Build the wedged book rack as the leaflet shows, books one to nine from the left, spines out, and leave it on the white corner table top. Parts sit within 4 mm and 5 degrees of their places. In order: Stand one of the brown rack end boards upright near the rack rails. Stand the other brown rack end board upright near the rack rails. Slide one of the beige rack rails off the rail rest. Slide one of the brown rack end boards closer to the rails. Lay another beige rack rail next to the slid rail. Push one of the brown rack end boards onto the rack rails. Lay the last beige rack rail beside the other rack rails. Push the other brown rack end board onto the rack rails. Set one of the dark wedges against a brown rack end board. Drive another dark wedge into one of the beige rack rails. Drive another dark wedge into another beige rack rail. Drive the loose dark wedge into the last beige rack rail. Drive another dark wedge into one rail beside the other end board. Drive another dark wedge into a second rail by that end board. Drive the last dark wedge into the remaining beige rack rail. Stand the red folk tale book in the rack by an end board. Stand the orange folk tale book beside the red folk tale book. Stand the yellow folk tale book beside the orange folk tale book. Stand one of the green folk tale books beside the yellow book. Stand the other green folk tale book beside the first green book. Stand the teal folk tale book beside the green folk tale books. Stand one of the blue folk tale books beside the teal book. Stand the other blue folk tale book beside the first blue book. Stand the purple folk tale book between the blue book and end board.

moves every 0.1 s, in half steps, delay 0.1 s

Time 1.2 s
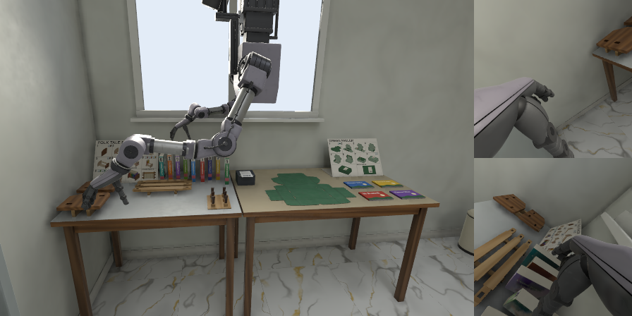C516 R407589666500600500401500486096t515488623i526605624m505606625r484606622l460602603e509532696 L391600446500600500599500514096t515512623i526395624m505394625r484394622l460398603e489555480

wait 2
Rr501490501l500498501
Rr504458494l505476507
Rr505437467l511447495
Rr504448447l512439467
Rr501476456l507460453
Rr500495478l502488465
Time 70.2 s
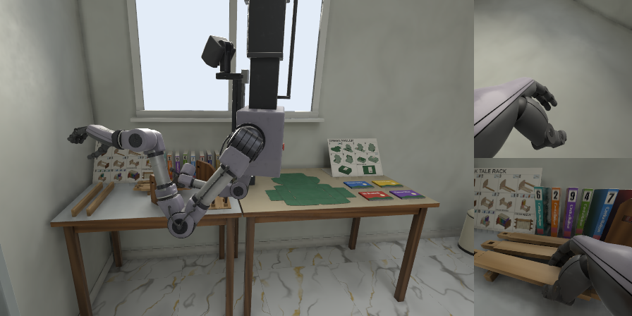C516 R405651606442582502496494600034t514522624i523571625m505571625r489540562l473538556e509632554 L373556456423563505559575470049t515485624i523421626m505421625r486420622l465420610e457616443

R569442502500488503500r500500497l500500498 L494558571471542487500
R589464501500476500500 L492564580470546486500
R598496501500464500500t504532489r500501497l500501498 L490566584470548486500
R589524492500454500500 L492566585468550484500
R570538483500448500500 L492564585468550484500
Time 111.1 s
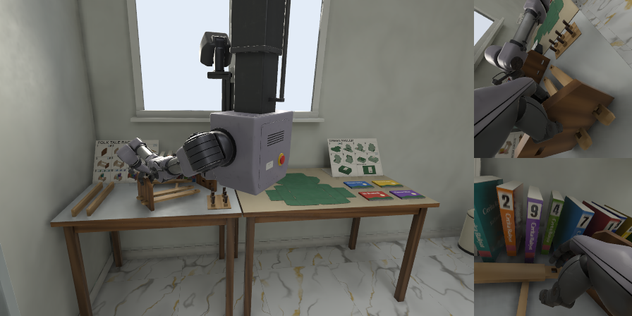C516 R418644635467594510527500596052t515513624i524581626m505581625r489540566l473538560e488608551 L380631565475592530416494447012t515471624i521443625m505445625r489447622l471448609e431584489

R502536507498498499500
R503536505
R501524496500502500500 Lt504467487m500508496
R499514477501512498500
R498504461500518500500
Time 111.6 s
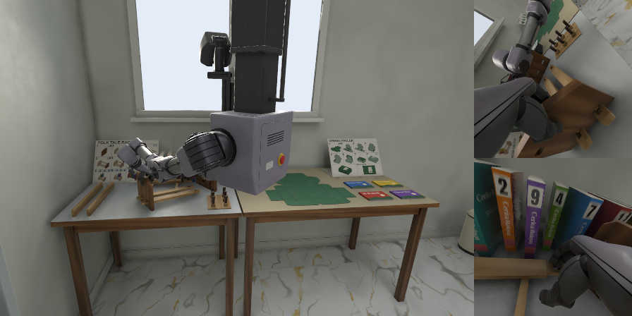C516 R418651635467594509528500596053t515513624i524581626m505581625r489540566l473538560e487608550 L380631565475592530416494447012t515471624i521443625m505445625r489447622l471448609e431584489

R497492463500518500500
R496482473500512500500m500499501
R478480495503496503500
R459484510506478508500
R436494523508462513500
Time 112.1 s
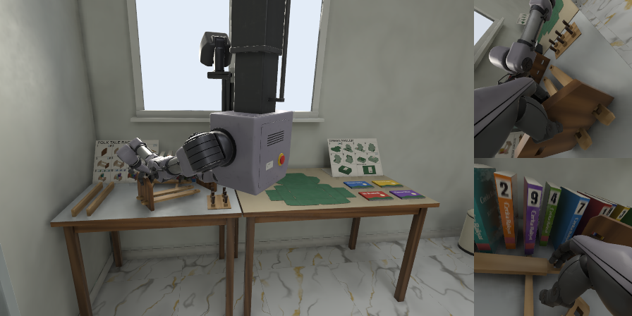C516 R414647629466593513534499594052t515513624i524581626m505580626r489540566l473538560e485607547 L380631565475592530416494447012t515471624i521443625m505445625r489447622l471448609e431584489

R422504527510454514500
R434506522508462513500
R453504516507472511500
R479502508504486506500
R493502502
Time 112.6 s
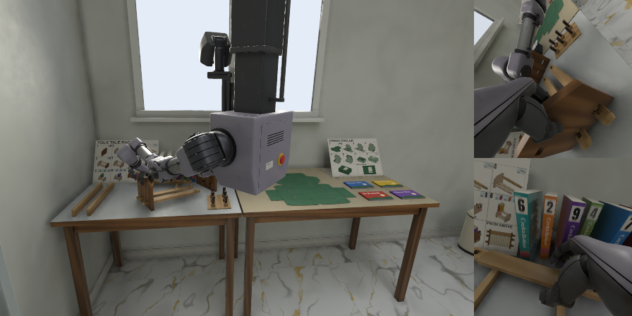C516 R397648634454589507503494600052t515513624i524581626m505580626r489540566l473538560e481599554 L380631565475592530416494447012t515471624i521443625m505445625r489447622l471448609e431584489

R500502500
hold
hold
hold
R523498493496502499500
R550494489495506496500
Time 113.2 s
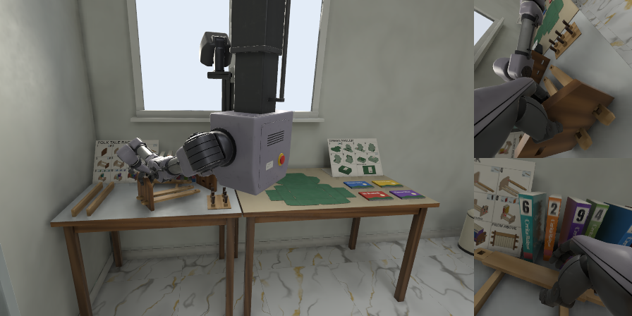C516 R397647634453588507503494600052t515513624i524581626m505580626r489540566l473538560e482601553 L380631565475592530416494447012t515471624i521443625m505445625r489447622l471448609e431584489

R578490481494512494500
R590484481492516491500
R577486483492512493500
R554490488494508494500
R529496495
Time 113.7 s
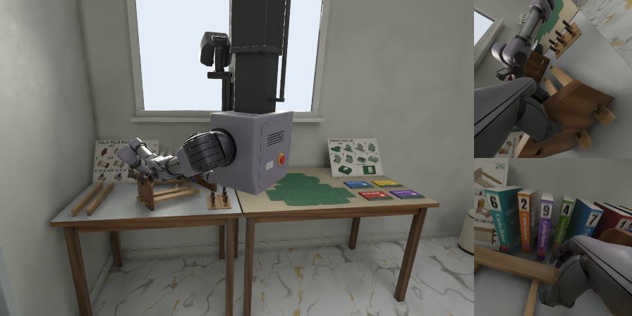C516 R417644630458591506513500599052t515513624i524581626m505580626r489540566l473538560e494614547 L380631565475592530416494447012t515471624i521443625m505445625r489447622l471448609e431583489

R509498499
hold
hold
R501520498500502500500
R501536498
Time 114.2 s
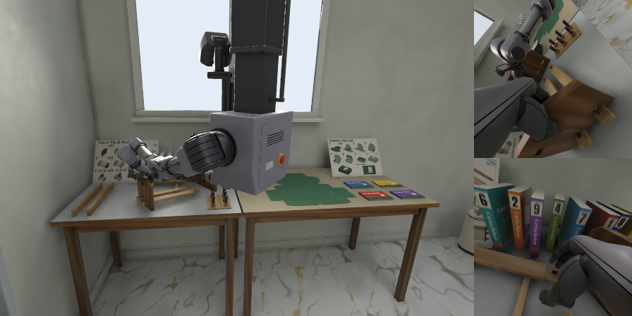C516 R419645630460591506515500599052t515513624i524581626m505580626r489540566l473538560e494615547 L380631565475592530416494447012t515471624i521443625m505445625r489447622l471448609e431584489

R501536496
R501524496502502501500
R499514485502508501500
R494506473500514500500
R494492473500514500500m500500499
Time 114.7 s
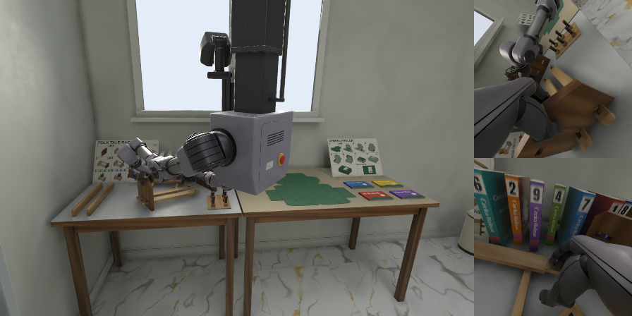C516 R419651627460591509520500598052t515513624i524581626m505580626r489540566l473538560e494616544 L380631565475592530416494447012t515471624i521443625m505445625r489447622l471448609e431584489

R492482480500510500500
R477480501503502505500
R453486520505494510500
R432498535508490515500
R417504540511488518500
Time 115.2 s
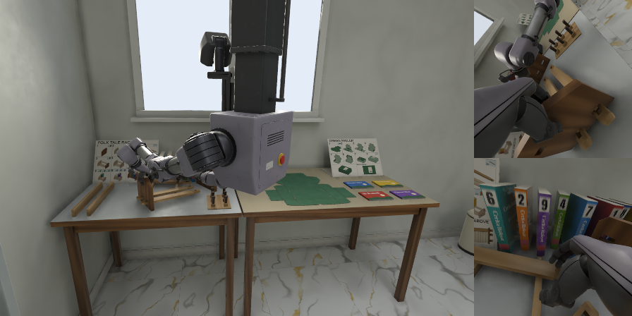C516 R408647629454588512521498598052t515513624i524581626m505580625r489540566l473538560e488610546 L380631565475592530416494447012t515471624i521443625m505445625r489447622l471448609e431584489

R432506535510490516500
R455504523506492513500
R480504510
R492502504
hold
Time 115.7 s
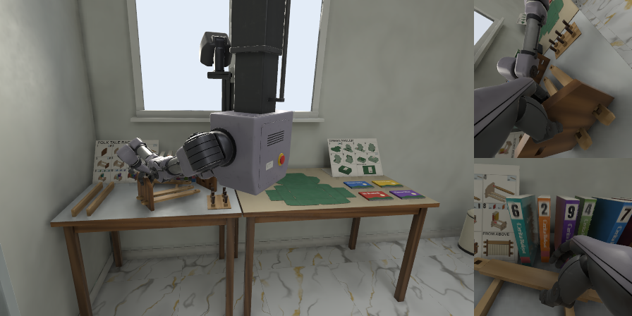C516 R397648635446583513515494599052t515513624i524581626m505580625r489540566l473538560e482601552 L380631565475592530416494447012t515471624i521443625m505445625r489447622l471448609e431584489

hold
hold
R509516505501496498500
R514530509499494496500
R512534508499496496500
R503530503
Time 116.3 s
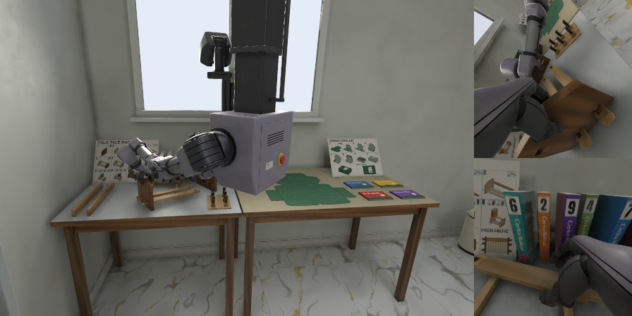C516 R398652636447584512512494599052t515513624i524581626m505580625r489540566l473538560e482600554 L380631565475592530416494447012t515471624i521443625m505445625r489447622l471448609e431584489

R501520498
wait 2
L501514496
Rt500502500i500498500m500499500
Rt500505500i500495500m500496500
hold
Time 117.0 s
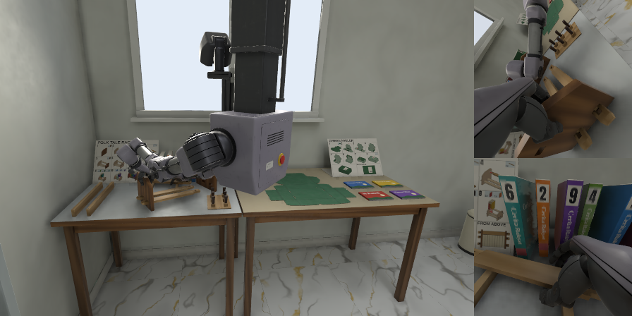C516 R398655636447584512512494599051t515514624i523580626m505580625r489540566l473538560e482599555 L380631565475592530416494447012t515471624i521443625m505445625r489447622l471448609e431583489

Rt500505500i500495500m500496500
Rt500504500i499495500m500496501
Rt500504500i499495500m500496501
Rt500504500i499494500m500495500
Rt500499500i500499500m500494500
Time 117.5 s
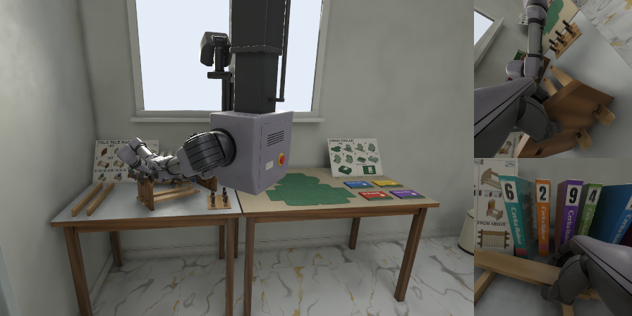C516 R398655636447584512512494599038t515520624i523573626m505573626r489540566l473538560e482599555 L380631565475592530416494447012t515471624i521443625m505445625r489447622l471448609e431583489

Rt501505499i500496499m500497499
Rt502518496i499491498m500493497r500501498l500500498
Rt503531491i499486496m500488495r500500497
Rt503534489i499484496m500486495l500500497
R503498499i499483495m500485495r500500497
R508484496500498506500r500500497l500500498
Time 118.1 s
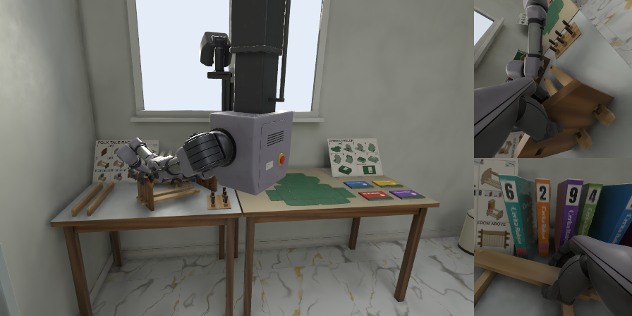C516 R398655636447584512512494599034t515522624i523571625m505571625r489540563l473538557e482599555 L380631565475592530416494447012t515471624i521443625m505445625r489447622l471448609e431583489

R514470488500496513500l500500498
R530460472501492509500r500500497l500500498
R543454459501486503500
R552452450500480500500r500501497l500501498
R559448448498472499500
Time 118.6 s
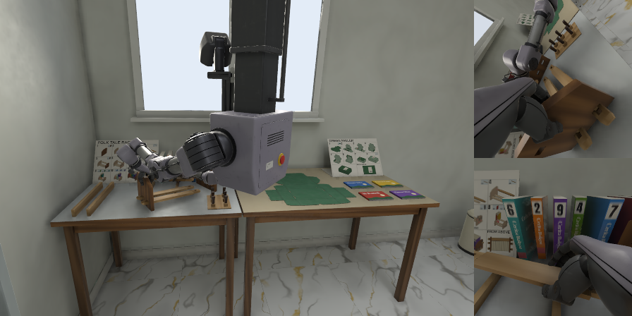C516 R406645629442581507504494600034t514522624i523571625m505571625r489540559l473538555e495616545 L380631565475592530416494447012t515471624i521443625m505445625r489447622l471448609e430583489

R564446447498466499500
R562448453500462500500r500501499l500501498
R543456466499458502500
R516470489500454500500
R495482509500456500500r500501499l500501499
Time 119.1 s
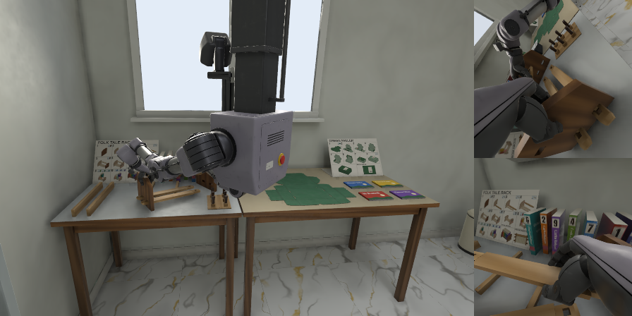C516 R420633616443581487471494595034t514522624i523571625m505571625r488542557l472540552e510624546 L380631565475592530416494447012t515471624i521443625m505445625r489447622l471448609e430583489

R484490518497460501500
R481496519497464501500
R481500519497472501500
R487502515499484502500
R494500506499494502500
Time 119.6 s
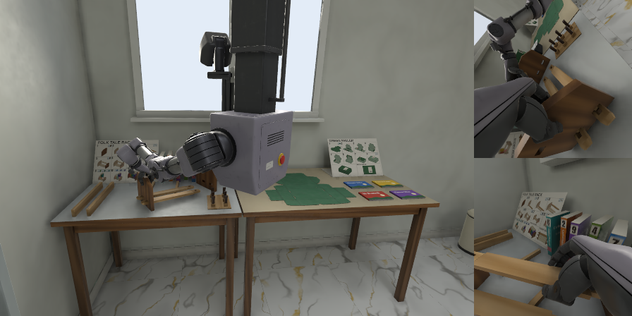C516 R416631620450581469441495581034t514522624i523571625m505571625r488543556l472540551e509617559 L380631565475592530416494447012t515471624i521443625m505445625r489447622l471448609e431584489

hold
hold
R496504501496500494500
R491506501494500492500
R492502499496500494500t505533489
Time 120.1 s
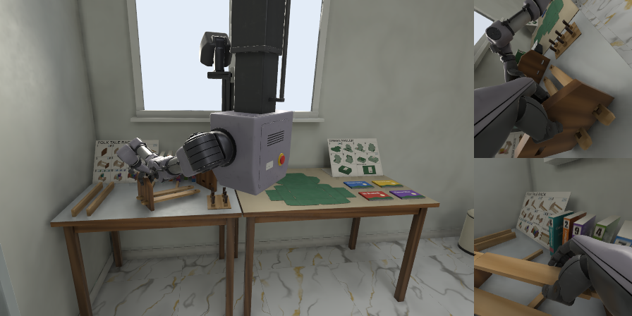C516 R415632620452581467440498580034t514522624i523571625m505571625r488543556l472540551e507615560 L380631565475592530416494447012t515471624i521443625m505445625r489447622l471448609e431583489

hold
hold
hold
R500500500
hold
hold
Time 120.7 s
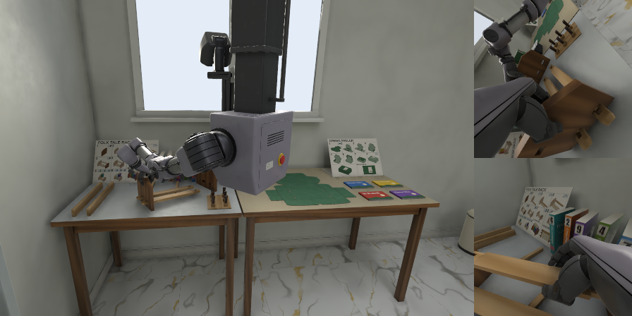C516 R414632620453582466440499580034t514522624i523571625m505571625r488543556l472540551e506615560 L380631565475592530416494447012t515471624i521443625m505445625r489447622l471448609e431583489

R499498496
R498496493
R495498490
R492498491
R492500491
R492500491
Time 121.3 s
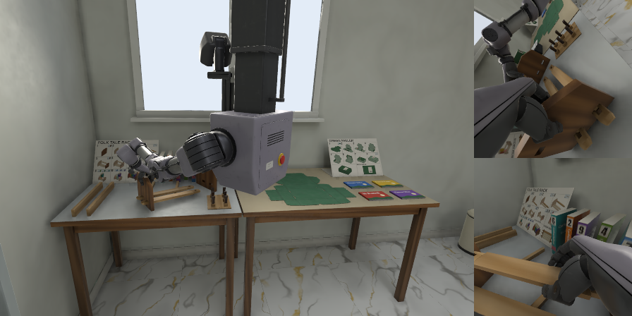C516 R412631618453581466440499580034t514522624i523571625m505571625r488543556l472540551e505615559 L380631565475592530416494447012t515471624i521443625m505445625r489447622l471448609e430583489

R494500494499498502500
R491500495501498503500
R492502493501500503500
R490502491501500503500
R492502491
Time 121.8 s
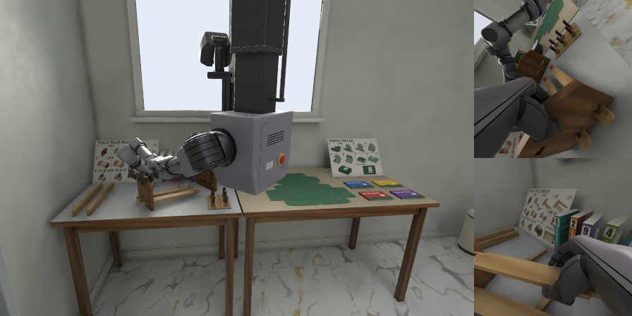C516 R410631617452581466440498580034t514522624i523571625m505571625r488543556l472540551e503615557 L380631565475592530416494447012t515471624i521443625m505445625r489447622l471448609e430583489

R492502493499500502500
R494502494
R494500494
R492500493
R492502493
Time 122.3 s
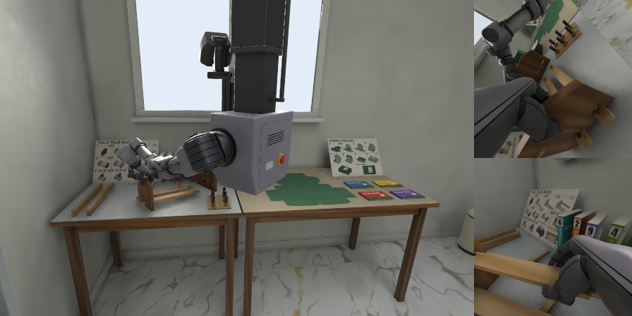C516 R408632615452581466440497580034t514522624i523571625m505571625r488543556l472540551e502615555 L380631565475592530416494447012t515471624i521443625m505445625r489447622l471448609e430583489

R492502491
R492500491t506533489
R492500491499500502500
R492502493
R494502494
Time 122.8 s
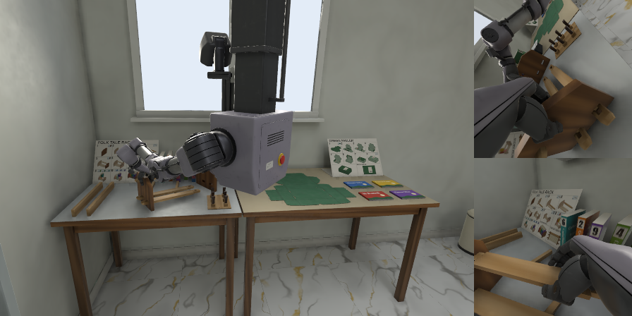C516 R405632613451580466440497580034t515522624i523571625m505571625r488543556l472540551e500615554 L380631565475592529416494447012t515471624i521443625m505445625r489447622l471448609e430583489

R492502491497500501500
R492504491
R492504491497500501500
R492504491
R492506491497500503500
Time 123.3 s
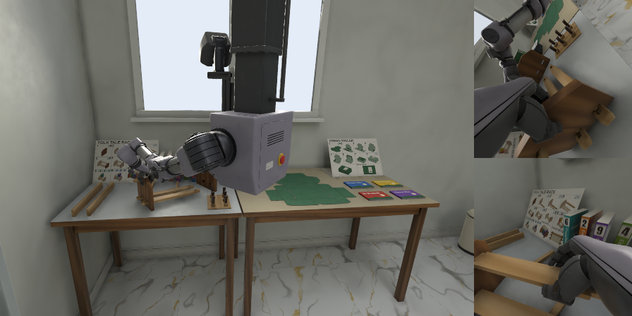C516 R403633611450579465439497579034t515522624i523571625m505571625r488543556l472540551e499615553 L380631565475592529416494447012t515471624i521443625m505445625r489447622l471448609e430583489

hold
hold
R501500498500500500500
hold
hold
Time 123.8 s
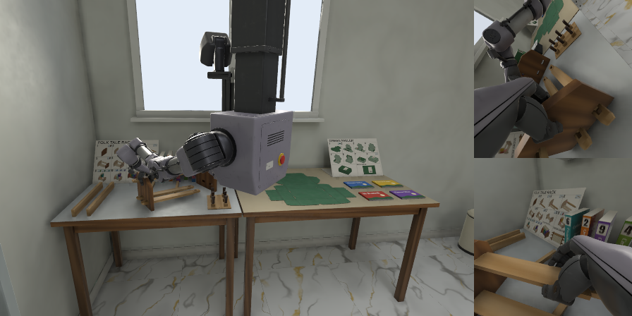C516 R403633611450579465439497579034t515522624i523570625m505571625r488543556l472540551e499615552 L380631565475592529416494447012t515471624i521443625m505445625r489447622l471448609e430583489

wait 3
Rt503518496i499491498m500493498
Rt501500500i500499500m500499500
Rt500499500i500501500m500501500
hold
Rt500501500i500501500m500501500
Rt501500500i500501500m500501500
Rt501496500i500505500m500505500
Rt501492500i501509500m500509500r500498505l500498504
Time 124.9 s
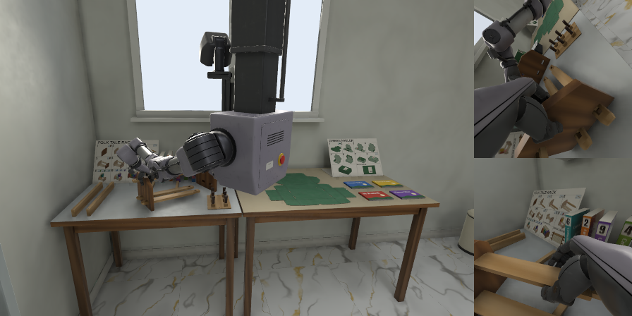C516 R403633611449579465439497580041t515518624i523574625m505574625r488543556l472540551e499615553 L380631565475592530416494447012t515471624i521443625m505445625r489447622l471448609e431583489

Rt500493500i501507500m500507500r500499505l500499504
Rt500497500m500503500r500500506l500499504
Rr500499506l500499504
Rt500501500l500499504
R501494498r500499503l500499504
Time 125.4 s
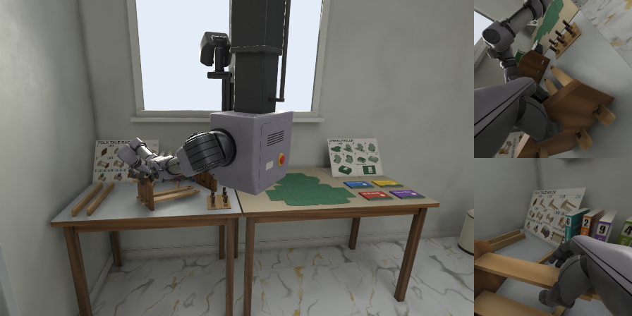C516 R403633611449579465439497580053t515513624i524581625m505580625r489540565l473538557e499615553 L380631565475592530416494447012t515471624i521443625m505445625r489447622l471448609e431583489

R501478498
R500458500r500500501
R500444500
R500444500
R501456498
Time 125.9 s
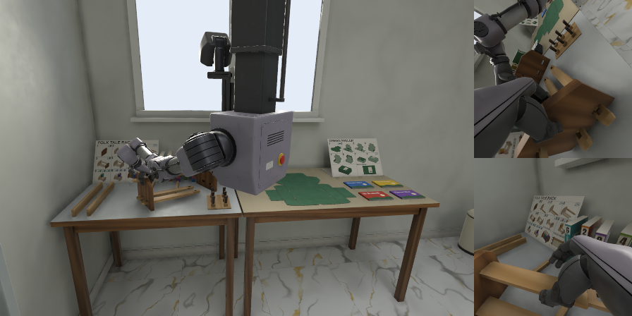C516 R403621611449579465440497580053t515513624i524581625m505580625r489540566l473538560e497613554 L380631565475592530415494447012t515471624i521443625m505445625r489447622l471448609e431583489

R501474498
hold
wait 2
Ri500501500
Rt500494501i501507502m500504501r500499505l500499501
Rt500485501i502516501m500513501r501500524l501497514
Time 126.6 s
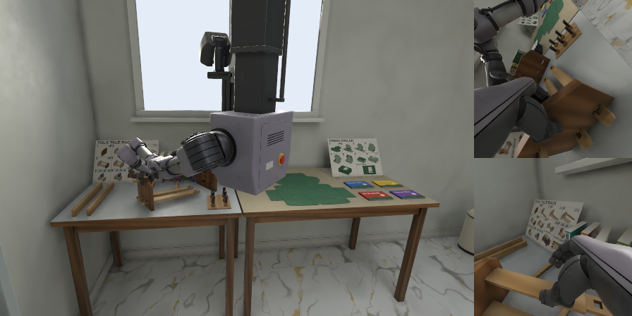C516 R403618611449579465439497580053t515513624i524581625m505580625r489540566l473538560e496612555 L380631565475592530415494447012t515471624i521443625m505445625r489447622l471448609e431583489

Rt500479499i502518500m500521500r499526550l499510538
Rt500481497i502517497m500521499r496561549l492543547
Rm500514499r495560530l487564529
Rt500494499l489551507
Rr498517498l495524495
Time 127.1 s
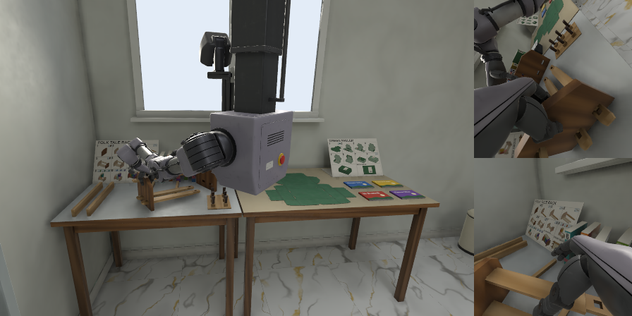C516 R403618611449579465439497580096t515489623i526605624m505605625r485595623l464586609e496612555 L380631565475592530415494447012t515471624i521443625m505445625r489447622l471448609e431583489

Rl498509496
hold
Rr500502500l499504498
hold
hold
Lt503468487m500508497
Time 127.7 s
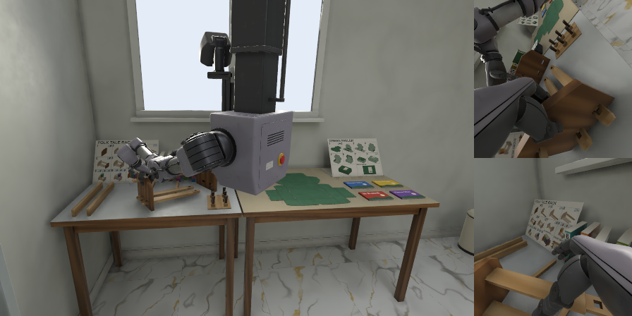C516 R403618611449579465439497580096t515487623i526605624m505606625r484607622l460602603e496612555 L380631565475592530415494447012t515471624i521443625m505445626r489447622l471447609e431583489

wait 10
R506498502506492500500t500506502i499494502m500499500r500498500l500499501
R513496504515482499500t500510502i499491502m500495500r500495500l501497502
R523494507526472498500t500512501i499488501m500492500r501492500l501494503
R529494509532464500500t500512500i499489500m500490500r501490500l502493504
R532492511534460500500t500510500i499491500m500489500r501490500l502492504
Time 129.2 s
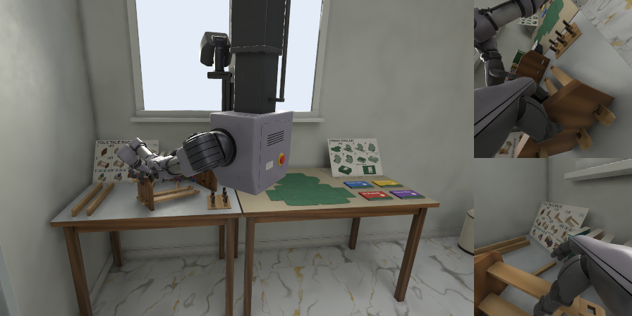C516 R406617612455584469428487568084t515499625i525594626m505600625r484600622l461597606e500612559 L380631565475592530415494447012t515471624i521443625m505445626r489447622l471447609e431583489

R535492514536458499500t500509500i499491500m500489500r501489500l502492503
R539492515537458497500i499490500m500489500r501489500l502490502
R542492514537458497500t500505500i499492500m500489500r501489500l502490501
R544492514536458499500t500504500i500497500m500495500r500495500l501497500
R543494516536458499500i500498500m500495500r500495500
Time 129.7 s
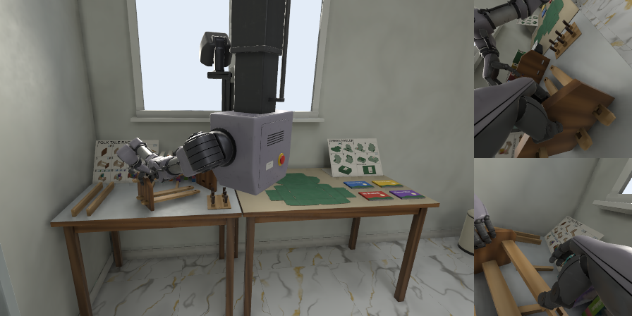C516 R417615617466593485408471527057t515510625i524580626m505583625r486583622l465581611e509611568 L380631565475592530415494447012t515471624i521443625m505445626r489447622l471447609e431583489

R547494517536458499500t500503500l500500499
R549494518536460499500t500499500m500499500l501497499
R551494519536458499500t500506499i500496499m500498499
R551494519536458499500t500501500i500500499m500499500l500501500
R555496518536460499500t500503500i500499500l500501500
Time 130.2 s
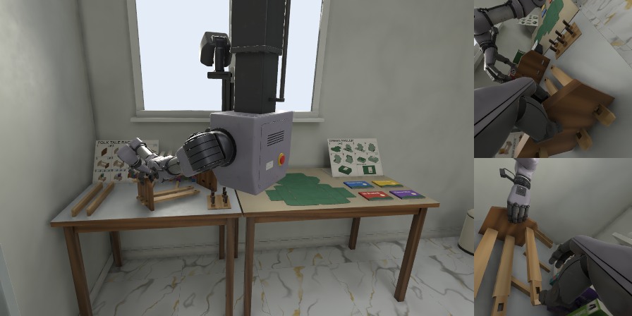C516 R430613623469595506407471478050t515514624i523577625m505580625r486580622l465579609e520608577 L380631565475592530415494447012t515471624i521443625m505445626r489447622l471447609e431583489

R559498519537458497500t500499500i500502500
R558498521537458497500l500499500
R558496521536458499500i500501500
R561498520534460499500
R557500519530464497500
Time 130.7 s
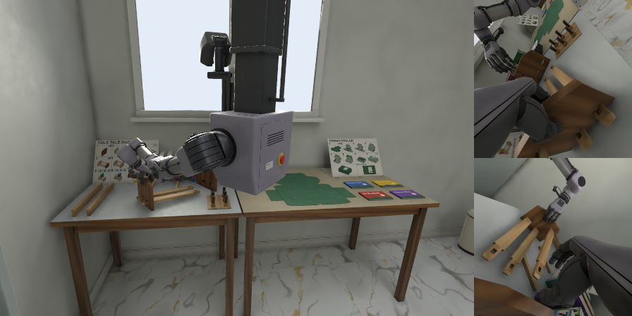C516 R446612629463589526424487436050t515514624i523579625m505579625r486580622l465580609e535603585 L380631565475592530415494447012t515471624i521443625m505445626r489447622l471447609e431583489

R542500514523472499500
R527500509515482499500
R513502504507492498500
hold
R503502499500500500500
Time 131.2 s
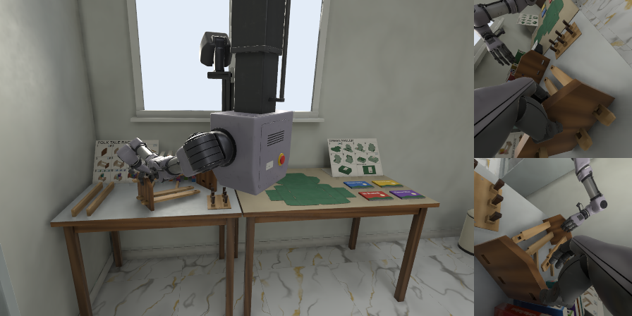C516 R454612633459585533438500422050t515514624i523579625m505579625r486580622l465580609e540600587 L380631565475592530415494447012t515471624i521443625m505444626r489446622l471447609e431583489

R501500498
hold
hold
hold
hold
L498514493501500496500
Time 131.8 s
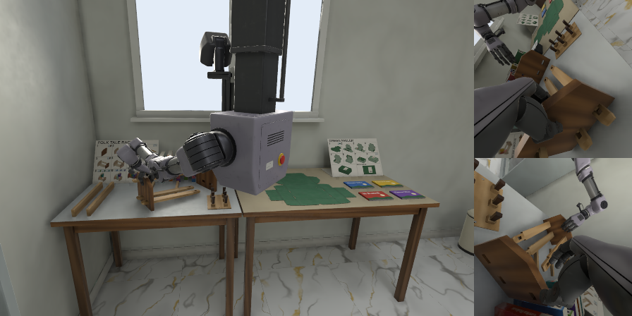C516 R454612633459585533438500422050t515514624i523579625m505579625r486580622l465580609e541600587 L380631565475592530415494447012t515471624i521443625m505444626r489446622l471447609e431583489

L493514489504500493500
L488516486505498491500t503469488m500509496
L488516486505500491500
L492516487504500493500
L495516490
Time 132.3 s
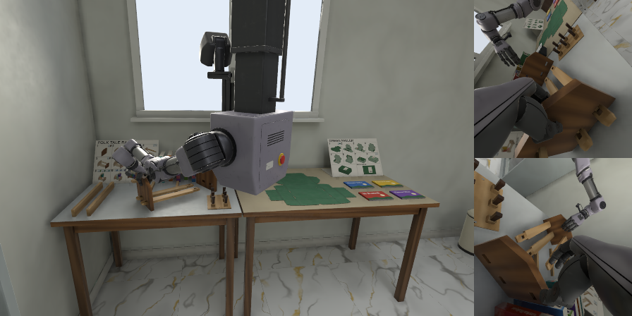C516 R454612633458585533438500422050t515514624i523579625m505579625r486580622l465580609e541600587 L378631564480592535415502447012t515471624i521443625m505444626r489446622l471447609e427583487

hold
L500516494
hold
hold
R501520498
R501538498
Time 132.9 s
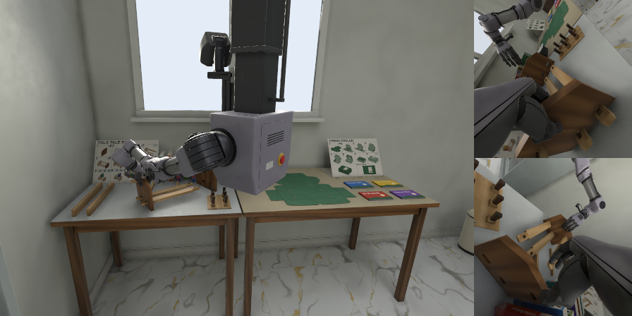C516 R454613633458585533438500422050t515514624i523579625m505579625r486580622l465580609e541601586 L378631564481592535415503447012t515471624i521443625m505444626r489446622l471447609e427584487

R501554496
R501562498
R501560498
R501554498
R501544498
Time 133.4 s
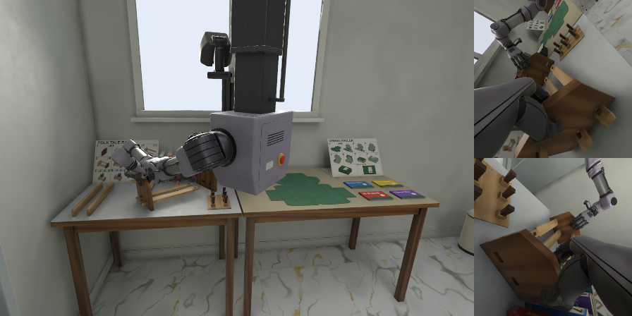C516 R454628633458585533438500422050t515514624i523579625m505579625r486580622l465580609e541606582 L378631564481592535416503447012t515471624i521443625m505444626r489446622l471447609e427584487

R501536498
R501522496
hold
hold
hold
Rt500502500i500498500m500498500r500498500l500498500
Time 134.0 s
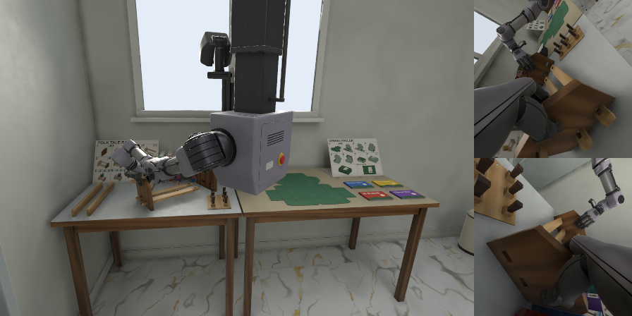C516 R454633632459585533438500422050t515514624i523579625m505579625r486579622l465580609e541608581 L378631564481592535415503447012t515471624i521443625m505444626r489446622l471447609e427584487

Rt500505500i500495500m500495500r500495500l501495500
Rm500495500
Rt500505500i500495500m500495500r500495500l501495500
Rt500504500i500495500m500495500r500495500l501495500 Lt504469488i498519491m500510495
Rt500504500i500495500m500495500r500495500l501495500
Rt500504500i500495500m500495500r500495500l501495500
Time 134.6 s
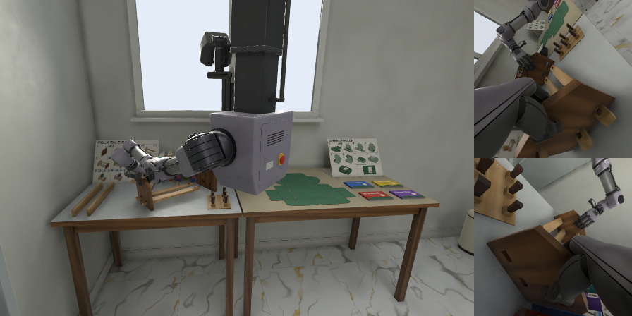C516 R454633632459585533438500422035t515521624i523571625m505571625r487571622l467572609e541608581 L378631564481592535415503447012t515471624i521443625m505444626r489446622l471447609e427584487

Rt500504500i500495500m500495500r500495500l501495500
Rt500504500i500495500m500495500r500495500l501495500
Rt500504500i500495500m500495500r500495500l501495500
Rt500504500i500495500m500495500r500495500l501495500
Rt500504500i500495500m500495500r500495500l501495500
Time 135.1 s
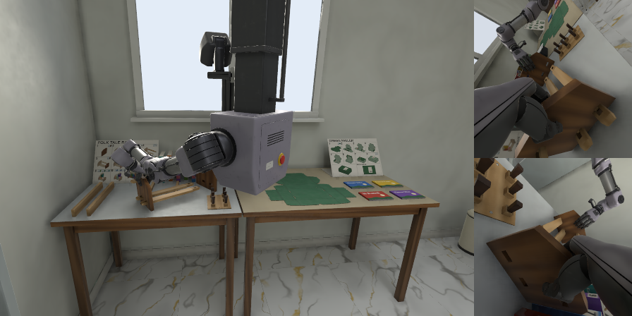C516 R454633632459585533438500422022t515527624i522564625m505563625r488564622l468564609e541608581 L378631564481592535415503447012t515471624i521443625m505444626r489446622l471447609e427584487

Rt500505500i500495500m500495500r500495500l501495500
Rt500505500i499495500m500495500r500495500l501495500
Rt500502500i500499500m500494500r500495500l501495500
Rt500506499i500496499m500498499r501494500l501495500
Rt502519494i499490496m500496497
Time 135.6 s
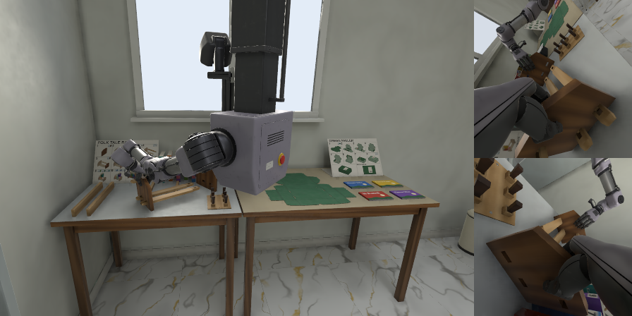C516 R454633632459585533438500422015t515529625i522560626m505558626r488556622l470556609e541608581 L378631564481592535415503447012t515471624i521443625m505444626r489446622l471447609e427584487

Rt503530488i499485494m500494496
Rt504533485i499483493m500492496r500494498
R497490497t504533486i499482493m500491496r501493497l500499500
R490482491l500497499
R466482470499504504500t503531486
R443486448496510505500
